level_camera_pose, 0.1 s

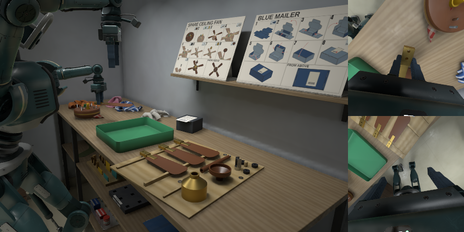R -210 54 891, 0 100 0, 10 0 -99, 110. L -468 339 1552, 1 100 0, 27 0 96, 25. Base. Camera 477, 0 26 96, 100 -1 0
R448513473500600500510500401110 L383585638501600500527500596025 B500500500

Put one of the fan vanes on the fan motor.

L377585652501600500523500597000
